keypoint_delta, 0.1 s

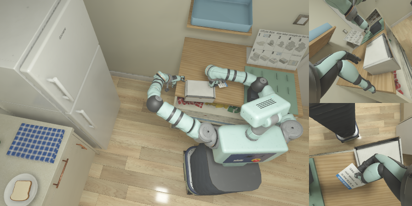R 436 1200 736, 75 56 34, -51 83 -23, 0, tips 13 35 103, 18 42 104, 3 41 105. L 159 1225 753, 24 97 10, -88 26 -40, 80, tips 13 7 104, 18 -85 105, 3 -86 105. Base. Camera 2250, -1 90 44, 100 1 0

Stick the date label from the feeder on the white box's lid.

R489501483485500530487500527t503529484i498479488m502485490 L500500500496501498504499502t500499500i500500500m500500500 B500500500
